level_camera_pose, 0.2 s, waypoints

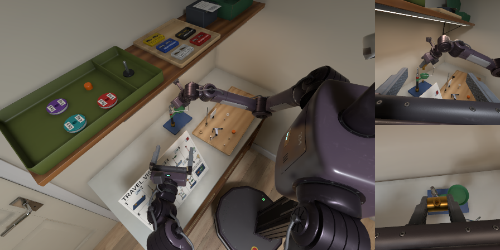R -103 734 675, -47 79 39, 65 0 76, 34. L -73 567 296, 12 8 99, 99 -3 -12, 110. Base. Camera 988, -4 81 58, 100 5 0
R474684419453579539565500576034 L482642324512508599599497488110 B500500500

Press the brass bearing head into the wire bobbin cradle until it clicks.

R467678423453579540565500576000
